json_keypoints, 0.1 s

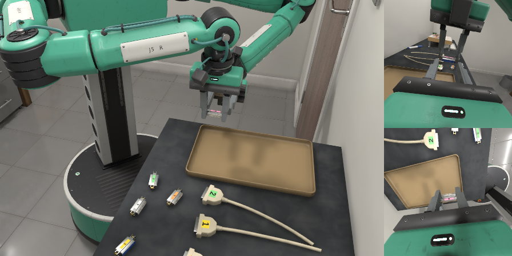R 608 47 142, 1 1 -100, -71 -70 -1, 37. L 576 81 132, 71 -70 0, -70 -71 1, 46. Camera 1162 -344 609, -69 41 -60, 50 86 2
{"right": {"points": [607.3, 46.4, 262.3, 628.5, 67.1, 142.5, 587.8, 26.9, 142.0]}, "left": {"points": [490.3, 165.7, 131.1, 552.3, 57.8, 131.7, 598.7, 104.5, 131.4]}}

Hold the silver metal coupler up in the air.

{"right": {"points": [607.1, 46.4, 262.4, 615.2, 54.2, 142.5, 600.7, 40.0, 142.3]}, "left": {"points": [498.1, 156.0, 131.3, 560.0, 48.1, 131.4, 606.4, 94.8, 131.5]}}
